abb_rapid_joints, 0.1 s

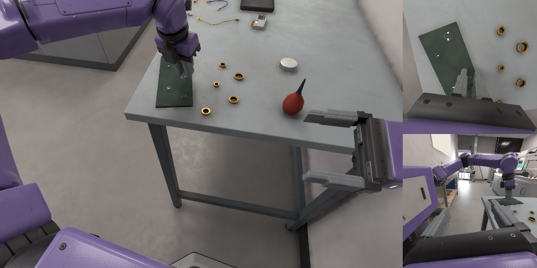R joints 168 24 -2 131 90 -92 55, 359 -85 136, -11 99 -7, 97 12 23, 94. L joints -52 135 -122 94 83 85 8, 581 225 46, 27 -5 -96, -17 -99 0, 17. Torso joints 570. Camera 120 24 426, 56 19 -81, 32 -95 0
T_ROB_R: MoveAbsJ [167.7,23.5,-1.6,131.0,90.5,-91.9,54.6], vmax, fine, tool0;
T_ROB_R: g_MoveTo 94.0;
T_ROB_L: MoveAbsJ [-51.5,135.1,-122.4,94.4,82.8,85.4,7.7], vmax, fine, tool0;
T_ROB_L: g_MoveTo 16.8;
Set_torso [569.6];

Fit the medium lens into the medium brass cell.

T_ROB_R: MoveAbsJ [167.7,23.5,-1.6,130.9,90.5,-91.8,54.6], vmax, fine, tool0;
T_ROB_L: MoveAbsJ [-47.1,130.6,-122.0,109.1,80.5,86.8,17.4], vmax, fine, tool0;
T_ROB_L: g_MoveTo 10.0;
